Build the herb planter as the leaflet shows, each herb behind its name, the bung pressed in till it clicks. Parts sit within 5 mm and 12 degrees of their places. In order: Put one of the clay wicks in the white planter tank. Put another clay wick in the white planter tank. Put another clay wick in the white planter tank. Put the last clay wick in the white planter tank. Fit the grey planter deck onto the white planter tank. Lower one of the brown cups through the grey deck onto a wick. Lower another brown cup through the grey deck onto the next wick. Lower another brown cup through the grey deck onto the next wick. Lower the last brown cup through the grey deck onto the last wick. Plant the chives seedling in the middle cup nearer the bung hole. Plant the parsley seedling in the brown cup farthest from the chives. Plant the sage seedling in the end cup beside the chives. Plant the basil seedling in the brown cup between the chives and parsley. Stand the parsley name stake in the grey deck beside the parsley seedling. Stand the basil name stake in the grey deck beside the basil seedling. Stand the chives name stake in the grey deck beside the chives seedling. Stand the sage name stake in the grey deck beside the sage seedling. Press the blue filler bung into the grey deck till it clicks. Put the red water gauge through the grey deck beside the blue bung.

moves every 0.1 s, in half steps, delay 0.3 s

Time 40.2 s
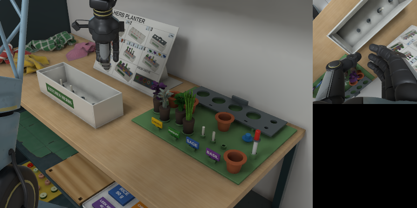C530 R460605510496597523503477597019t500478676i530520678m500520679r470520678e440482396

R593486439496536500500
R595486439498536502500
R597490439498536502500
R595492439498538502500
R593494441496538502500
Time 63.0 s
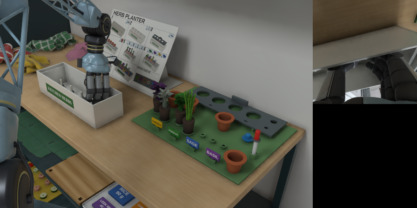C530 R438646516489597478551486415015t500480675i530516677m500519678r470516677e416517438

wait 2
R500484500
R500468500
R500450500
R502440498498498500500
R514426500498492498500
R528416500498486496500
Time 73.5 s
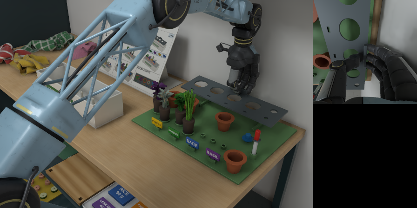C530 R575633513508599507571489570003t500486675i530512678m500512678r470512678e498531423

R453484463506500494500
R454476465512500488500
R462470471516500484500
R468466480516500482500
R474458488518500480500
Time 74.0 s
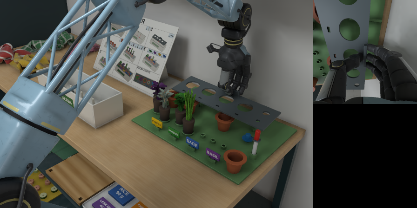C530 R564629504515598514570479569003t500486675i530512678m500512678r470512678e489513414

R476448492520500480500
R474432500522500478500
R466418510522500478500
R450410519518500480500
R438412527512500486500
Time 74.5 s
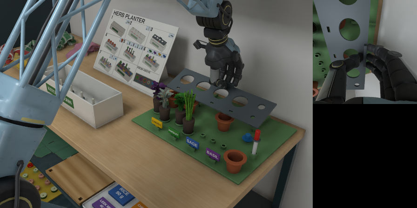C530 R558617502530590530564457563003t500486675i530512678m500512678r470512678e474496404

R424422533506500492500
R414434535
R406446533498500500500
R400456533496500504500
R396468533494500506500
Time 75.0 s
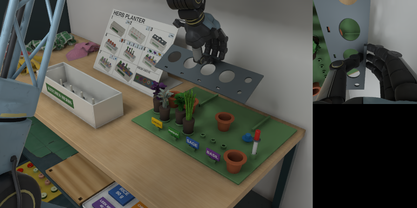C530 R541596509540583540559444558003t500486675i530512678m500512678r470512678e455485398

R394476531492500508500
R390486530490500510500
R390492530490500510500
R390500528488500510500
R388504526488500510500
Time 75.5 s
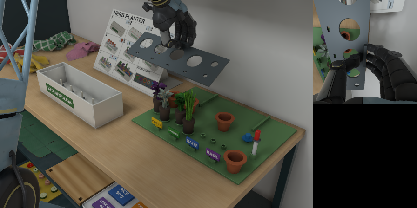C530 R514589517536586536561450561003t500486675i530512678m500512678r470512678e443483397

R388510524488500512500
R390514524488500512500
R392516525488500510500
R390520522490500510500
R390524520490500510500
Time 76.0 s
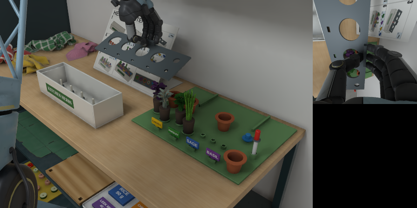C530 R485590524528592527565461565003t500486675i530512678m500512678r470512678e435485402

R392526521488500510500e482520532
R394532521488500510500
R396538521490500510500
R396544517490500510500
R400548517490500508500
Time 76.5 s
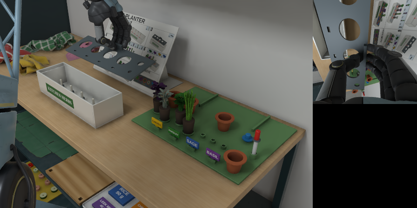C530 R457597530521596517568473568003t500486675i530512678m500512678r470512678e429490410

R412558513492500508500
R428560511494500506500
R452552505
R470540502
R486524500
